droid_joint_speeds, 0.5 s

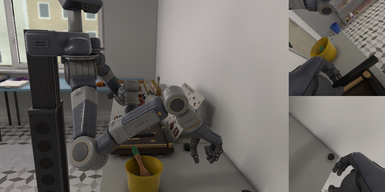R joints 73 48 -49 95 51 -86 -12, 488 -419 182, 1 1 -100, 100 10 1, 30, tips 15 24 124, 24 69 125, 7 69 125, -10 40 66, -21 39 59. L joints 24 38 -86 116 48 -76 -11, 262 -81 110, 1 0 -100, 2 100 0, 10, tips 15 -32 124, 23 -57 125, 5 -56 125, -10 -43 56, -22 -41 51. Torso joints 607. Base. Camera 224 -1015 555, 11 96 -26, 99 -11 2

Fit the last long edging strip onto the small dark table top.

[0.00, 0.00, 0.00, 0.01, 0.00, 0.00, 0.00, 0.69, 0.000, 0.000, 0.000, 0.000, 0.000, 0.000, 0.000, 0.000, 0.000, 0.000, 0.000, 0.000, 0.000, 0.000, 0.000, -0.08, 0.08, 0.15, -0.46, 0.22, 0.18, -0.38, 1.00, 0.000, 0.000, 0.000, 0.000, 0.000, 0.000, 0.000, 0.000, 0.000, 0.000, 0.000, 0.000, 0.000, 0.000, 0.000, 0.000, 0.000, 0.000, 0.000]
